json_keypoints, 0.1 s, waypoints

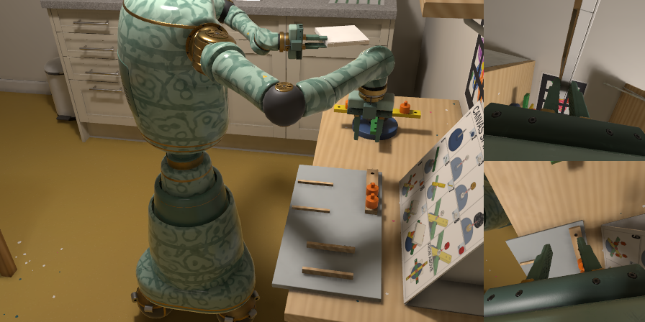R 417 -451 128, 1 1 -100, 84 -55 0, 43. L 539 73 175, 94 -35 -3, 3 0 100, 15. Base. Camera -225 -1453 870, 23 79 -57, 95 -31 -5
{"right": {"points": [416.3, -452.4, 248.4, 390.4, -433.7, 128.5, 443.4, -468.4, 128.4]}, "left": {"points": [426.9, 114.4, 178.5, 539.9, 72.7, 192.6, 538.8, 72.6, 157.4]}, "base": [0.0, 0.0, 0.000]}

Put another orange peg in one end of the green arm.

{"right": {"points": [400.0, -502.8, 248.8, 373.1, -485.3, 128.9, 426.6, -519.2, 128.7]}, "left": {"points": [425.6, 113.3, 178.3, 538.9, 72.8, 188.3, 538.0, 72.9, 160.9]}, "base": [0.0, 0.1, 0.000]}
